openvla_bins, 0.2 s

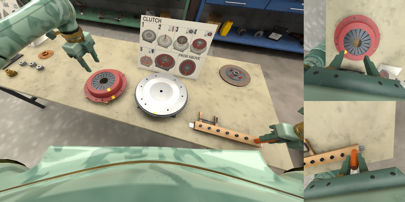R 489 164 429, 0 49 87, 95 26 -15, 21. L -284 -175 483, 0 49 87, 29 -84 47, 60. Base. Camera 529, 0 -49 -87

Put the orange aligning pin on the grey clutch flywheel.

128 128 128 128 128 128 1 128 128 128 128 128 128 138 128 128 128
